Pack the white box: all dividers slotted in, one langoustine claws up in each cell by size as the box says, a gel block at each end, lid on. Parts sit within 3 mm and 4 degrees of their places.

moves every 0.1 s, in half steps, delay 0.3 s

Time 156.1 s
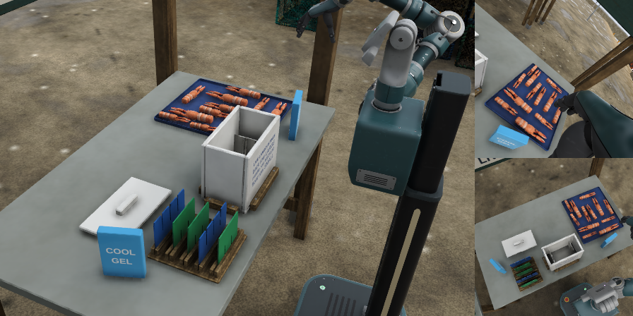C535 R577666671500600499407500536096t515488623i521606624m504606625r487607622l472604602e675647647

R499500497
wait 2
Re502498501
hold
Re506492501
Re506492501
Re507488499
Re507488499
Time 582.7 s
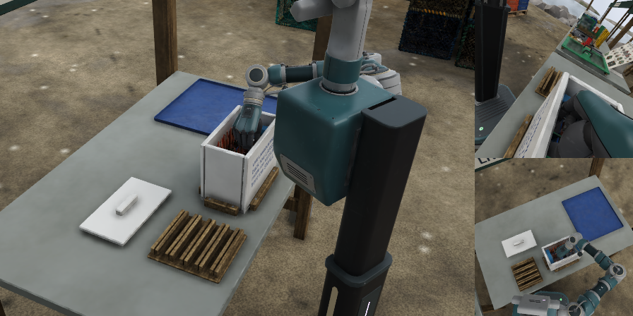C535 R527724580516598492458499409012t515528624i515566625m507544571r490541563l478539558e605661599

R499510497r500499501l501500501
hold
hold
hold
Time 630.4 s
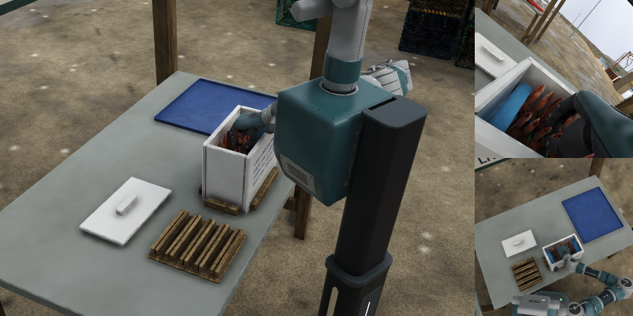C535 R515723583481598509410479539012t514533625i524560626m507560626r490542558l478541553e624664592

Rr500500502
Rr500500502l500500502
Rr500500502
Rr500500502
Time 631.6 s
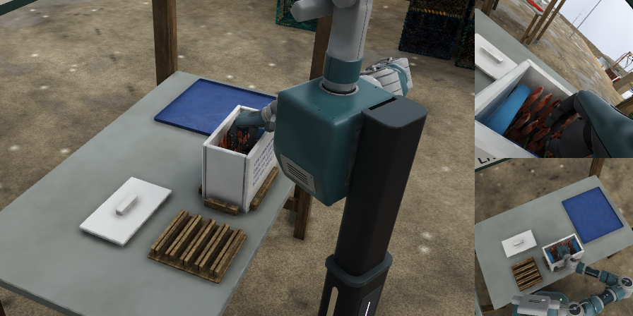C535 R515719583482598509410479539011t515534624i524560626m507560626r491540566l479539560e624661593

R478490453492512510500
R481494464496510507500
R489496478498506503500
hold
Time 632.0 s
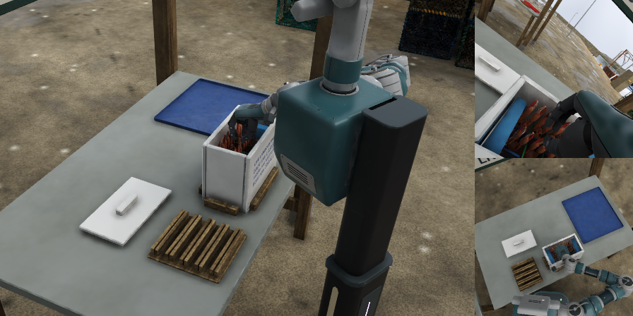C535 R512712577478597507414477545011t515534624i524560626m507560626r491540566l479539560e621663594

hold
hold
hold
hold
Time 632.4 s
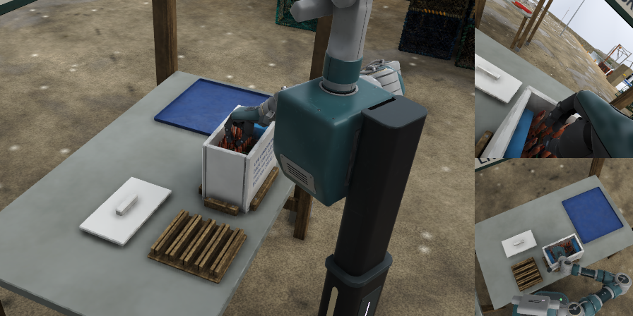C535 R510712574477597507415476548011t515534624i524560626m507560626r491540566l479539560e619665594

R499502497
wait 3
R499508497503500499500
R499520497
R501530498503502499500
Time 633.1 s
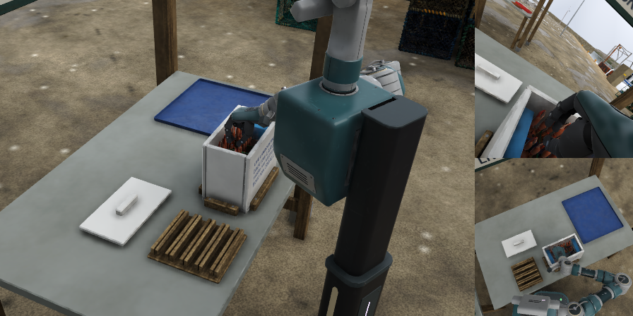C535 R510712574477597507415476547011t515534624i524560626m507560626r491540566l479539560e619666594

R501534498
R500532496
R499526497
R499520497e501502498
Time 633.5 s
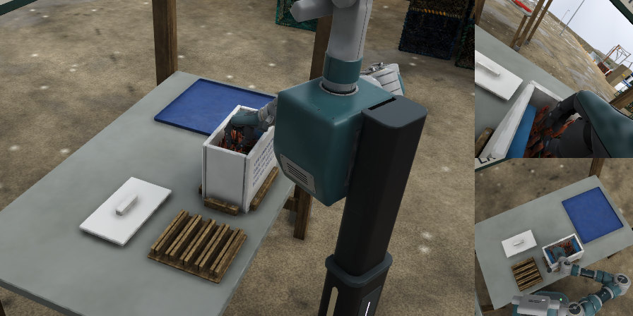C535 R511718575477597508416476548011t515534624i524560626m507560626r491540566l479539560e618669593

R499518497
hold
hold
hold
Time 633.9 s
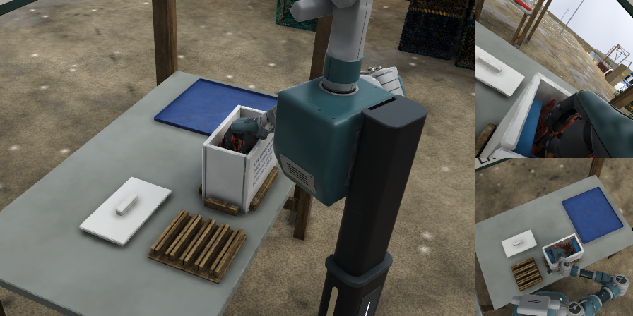C535 R510722574477597509416476548011t515534624i524560626m507560626r491540566l479539560e618670592

Rt500502500i500496499m499496499
Rt500504500i500494499m499494499
Ri500494500m500494500
Rt500501500i499500500m500499500
Rt501505498i499499499m500499498r500500499l500500499
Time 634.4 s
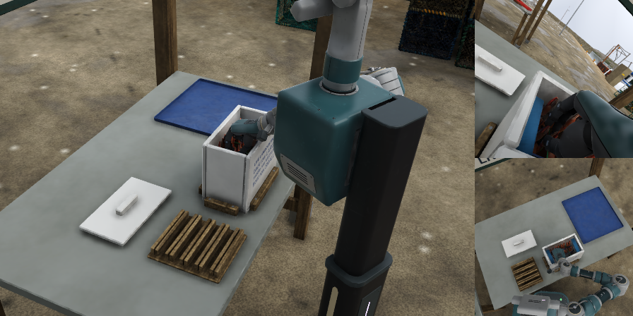C535 R510723574477597509416476548007t515535624i524557625m506557626r491540566l479539560e618670592

Rt501508498i499498499m500498498r500500497l500500497
Rt501508498i499496499m500496499l501500497
Rm500496499r500500497
Rr500500497l501500498
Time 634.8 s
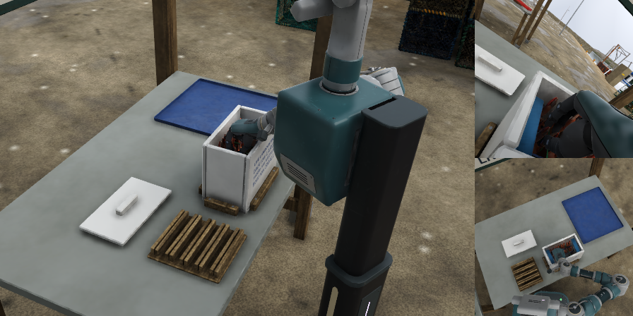C535 R511723574477597508416476548007t515536624i524557625m506557625r491540564l479539559e618670592

Rl500500498
Rr499500497l500500498
Rt500507498r499501498l500500498
hold
R499498497
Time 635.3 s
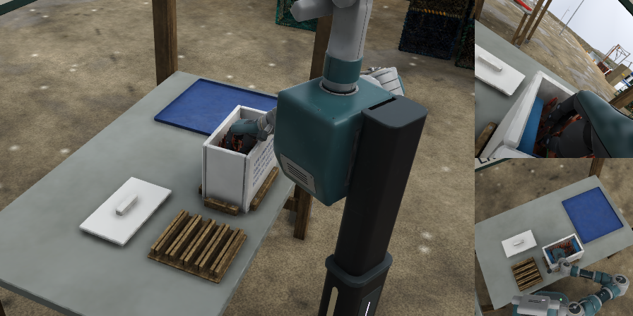C535 R511723574477597508416476548006t515536624i523557626m507557626r490540559l479539554e618670592

R499496497500498500500r500501499l500501499
R500494496500496500500
R500496496500492500500
R501498494502488501500
R501498494502486501500
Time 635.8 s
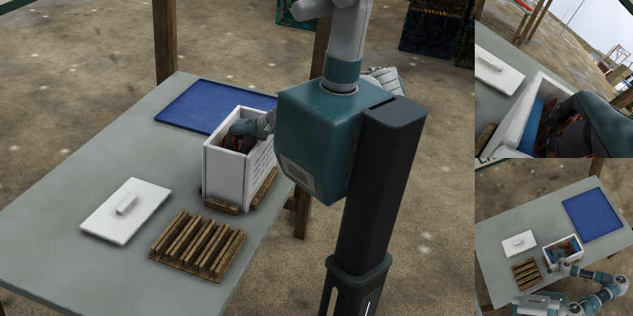C535 R510722574477597508415476547006t515536624i523557626m507557626r490541558l478540553e618670592

R501498494500488500500
R498500495
R499504497
hold
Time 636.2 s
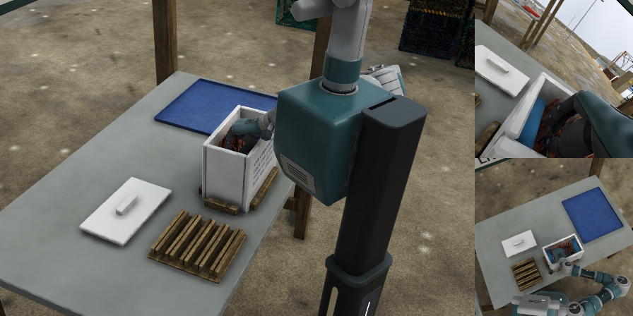C535 R511722574476597506411475539006t515536624i523557626m507557626r490541558l478540553e620668593

hold
R499500497
hold
hold
Rt500503499i500499499m500498499
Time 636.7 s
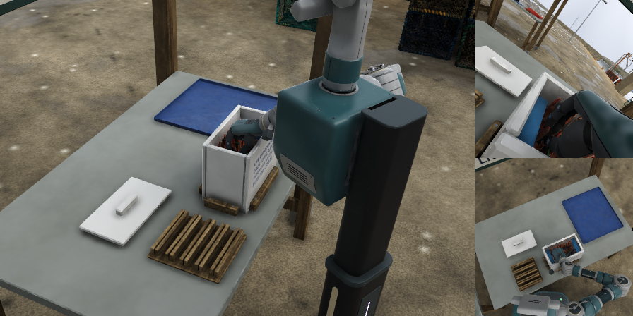C535 R511723573476597506411476539007t515535624i523557626m507557626r490541558l478540553e620668593

Rt500499500i500499500m500499500
Ri500501500m500501500
Rt500499500i500502500m500502500
Rt500498500i500503500m500503500
hold
Rt500499500m500502500r500500502l500500501
Rt500501500r500498503l500499504
Rr500498503
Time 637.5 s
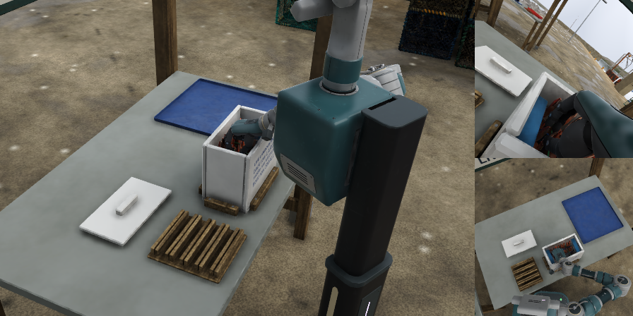C535 R511723574476597506411476539012t515533624i523560626m507560626r490541558l478540553e620668593

Rr500498503l501499504
Rm500499500r500500502
Rr500500502
Rr500500502l500500501
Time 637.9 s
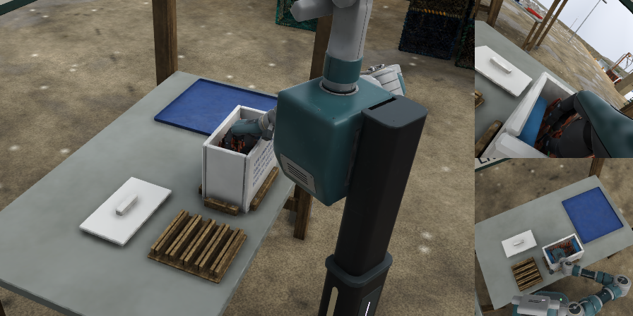C535 R511723573476597506411476539012t515534624i523560626m507561626r490539562l478539557e620668593

Rr500500502l500500501
hold
R499498497r500501501
R499488497r500501501
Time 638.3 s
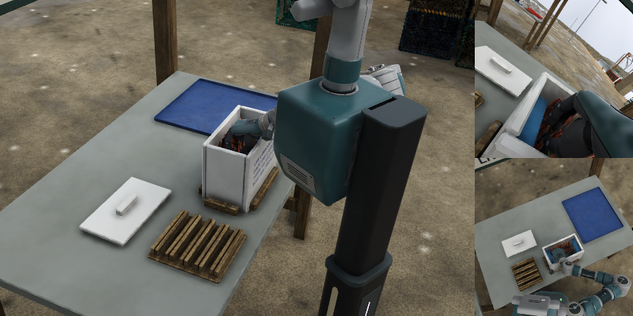C535 R511723573476597506411476539011t515534624i523560626m507560626r490539564l479539559e620668593

R500476496
R502458497
R501446498501498498500
R499436497501496498500
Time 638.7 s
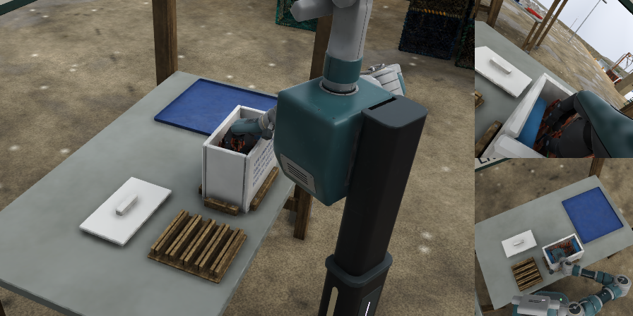C535 R511720573476597506411476539011t515534624i523560626m507560626r490540566l479539559e620667593

R496438495498490499500e504456514
R494456494497476498500
R491476495493460496500
R490488494490448492500
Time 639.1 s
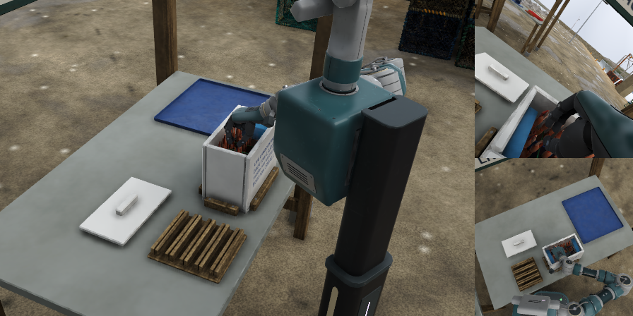C535 R511709573477597505410476536011t515534624i523560626m507560626r490540566l479539559e620661595

R488490493490444492500
R486492492490444492500
R484494491490444492500
R484494491491444491500
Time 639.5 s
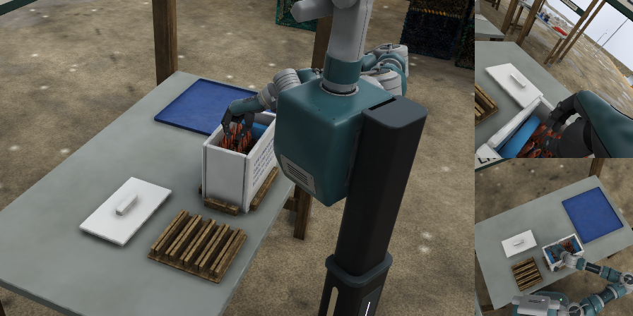C535 R509706572481598493402482507011t515534624i523560626m507560626r490540566l479539559e621651597

R485496489494444490500
R486494488494442490500
R486494488494442490500e434510511
R486494488495442488500e428508510
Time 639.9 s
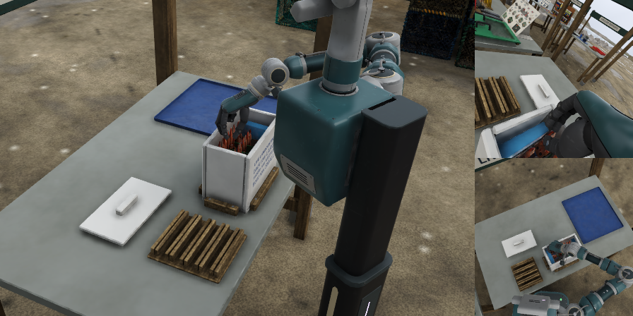C535 R506705572492598483405488471011t515534624i523560626m507560626r490540566l479539559e612646600

R486494488497444489500e423508507
R486494488500444488500e417506504
R486496488501444489500e415502501
R486496488501446489500e417496497
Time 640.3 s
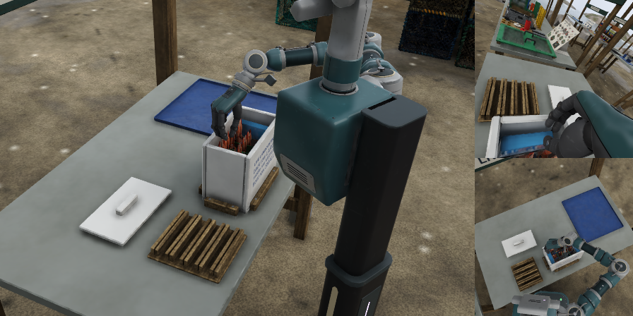C535 R504704570508598479423493437011t515534624i523560626m507560626r490540566l479539559e598648602

R488496489503452490500e422500493
R490496492502464492500e442496493
R495498493503476495500e460500494
Re483498497
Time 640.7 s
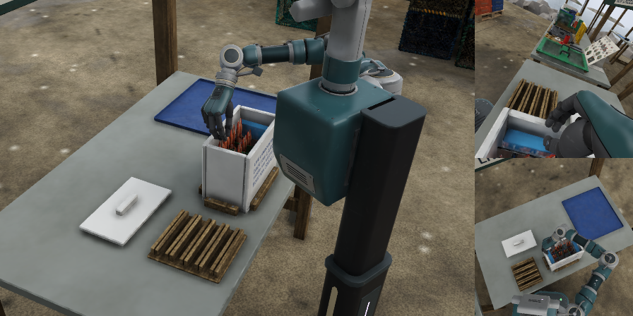C535 R502703568523596487454498411011t515534624i523560626m507560626r490540566l479539559e581648602

hold
R499500497
hold
hold
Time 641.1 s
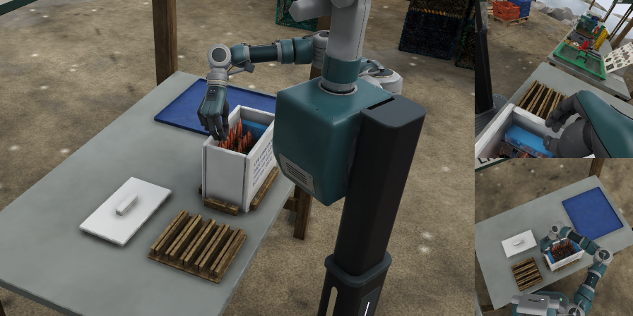C535 R502703568525596489460500408011t515534624i523560626m507560626r490540566l479539559e577648601

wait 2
Rt500495501i500507502m499497497
Rt500481503i499522503m498487485
Rt500466501i496535500m499482467
Rt500462497i492535496m501489458
Rt501472496i495523496m501498467
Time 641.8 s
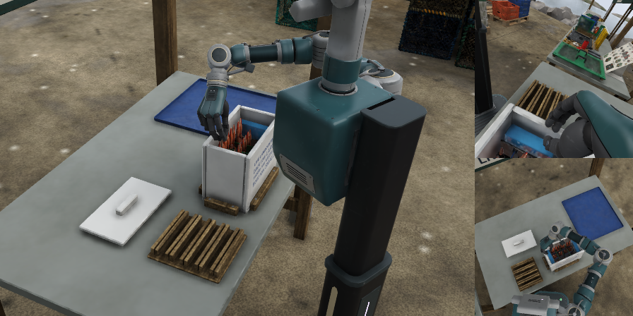C535 R501703568525596489460500408015t515531625i524565627m506557623r490540566l479539559e576648601

Ri496511497
hold
hold
Rt499507501i499497501
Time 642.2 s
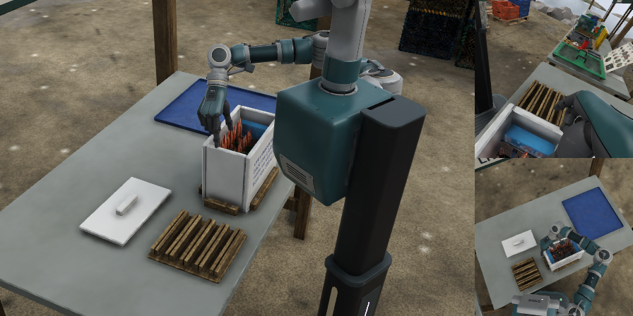C535 R501703568525596489460500408069t515490624i517604624m506543577r490540566l479539559e576648601

Rt499513502i499492502
Rt500516501i500488501
Rt500512500i500488500
Rt500510500i500490500
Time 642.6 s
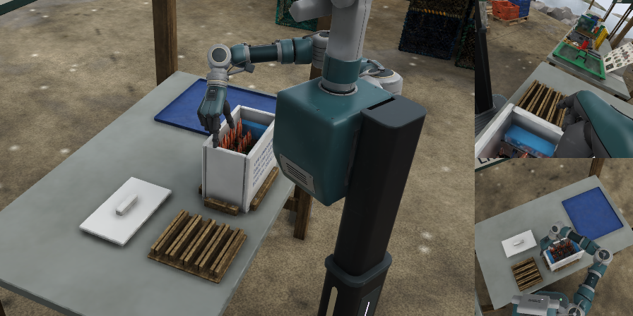C535 R501703568525596489460500408067t515492624i515604624m506544575r490540566l479539559e576648601

Rt500511500i500488500
Rt500514500i500488500
Rt500511500i500489500
Rt500509500i500488500
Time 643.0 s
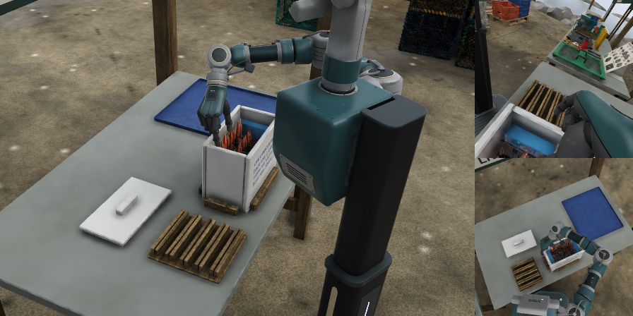C535 R501703568525596489460500408043t515508625i515588625m506544575r490540566l479539559e576648601

Rt500508500i500488500
Rt500500499i500497500
Rt501506499i501493499m500500498r500500498l500500499
Rt500503500i500497500m500500499r500500501l500500501
